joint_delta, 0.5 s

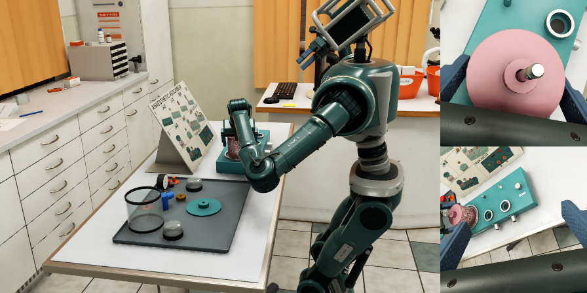R joints 19 68 50 140 -71 107 57, 287 -315 333, 67 32 -67, 4 -92 -39, 110. L joints 46 41 -44 120 -107 80 -9, 430 78 103, 20 -56 -81, -94 -35 0, 101. Torso joints 425. Base. Camera -91 1487 659, 37 -86 -35, -93 -38 -4

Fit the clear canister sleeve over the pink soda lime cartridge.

L566487522503550555536500 B500500500
